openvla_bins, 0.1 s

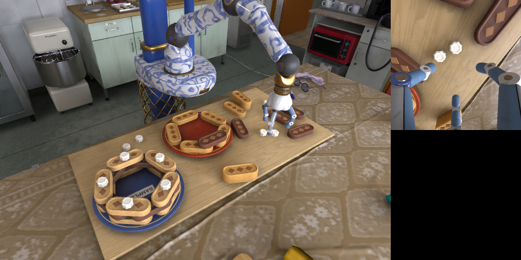R 313 -20 1008, 1 79 61, 47 53 -70, 86, tips 0 -51 147, 44 25 147, -44 26 147. Base. Camera 706, -1 -78 -62

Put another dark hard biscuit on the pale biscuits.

146 126 133 129 131 129 155 128 128 128 128 128 128 128 128 128 128 128 128
